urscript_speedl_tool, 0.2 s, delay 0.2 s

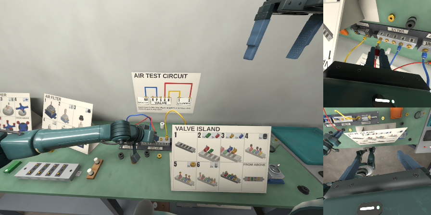R 265 35 285, 0 100 0, 99 0 13, 110. L -33 417 356, 50 72 48, -86 32 41, 14. Base. Camera 1435, 0 55 83, 100 0 0

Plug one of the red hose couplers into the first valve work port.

speedl(in_tool([0.000, 0.000, 0.000, 0.00, 0.00, 0.00]), a=5) # right
rq_move(0) # right
speedl(in_tool([-0.006, 0.032, 0.122, -0.06, -0.22, 0.46]), a=5) # left
rq_move(255) # left
set_base([0.000, 0.000, 0.00])
